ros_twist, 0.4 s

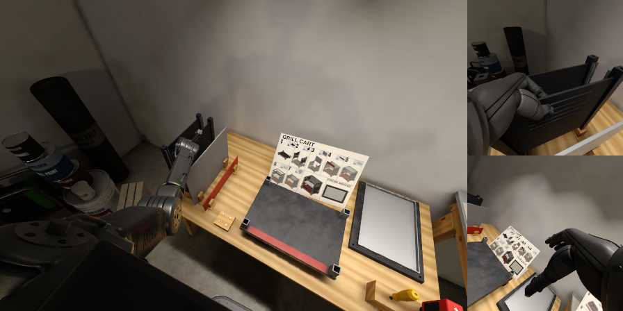R 403 -420 503, 38 35 -86, 82 29 49, 81, tips 13 -10 103, 18 89 104, 3 90 105, -11 90 102, -24 88 86. L 635 471 303, 63 -6 -77, -10 -100 0, 0, tips 12 -31 104, 17 -41 105, 2 -42 104, -11 -41 103, -24 -41 92. Base. Head 24 49. Camera 128 33 959, 60 27 -75, 40 -91 0

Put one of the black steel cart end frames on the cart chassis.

right_twist: {linear: {x: -0.002, y: 0.001, z: 0.001}, angular: {x: 0.00, y: 0.00, z: 0.00}}
right_gripper: {position: 0.081}
right_thumb: {thumb_x: 0.000, thumb_y: 0.000, thumb_z: 0.000}
right_index: {index_x: 0.000, index_y: 0.000, index_z: 0.000}
right_middle: {middle_x: 0.000, middle_y: 0.000, middle_z: 0.000}
right_ring: {ring_x: 0.000, ring_y: 0.000, ring_z: 0.000}
right_little: {little_x: 0.000, little_y: 0.000, little_z: 0.000}
left_twist: {linear: {x: -0.005, y: 0.001, z: 0.162}, angular: {x: 0.00, y: 0.00, z: 0.00}}
left_gripper: {position: 0.000}
left_thumb: {thumb_x: 0.000, thumb_y: 0.000, thumb_z: 0.000}
left_index: {index_x: 0.000, index_y: 0.000, index_z: 0.000}
left_middle: {middle_x: 0.000, middle_y: 0.000, middle_z: 0.000}
left_ring: {ring_x: 0.000, ring_y: 0.000, ring_z: 0.000}
left_little: {little_x: 0.000, little_y: 0.000, little_z: 0.000}
cmd_vel: {linear: {x: 0.000, y: 0.000}, angular: {z: 0.000}}
head: {pan: 0.00, tilt: 0.00}
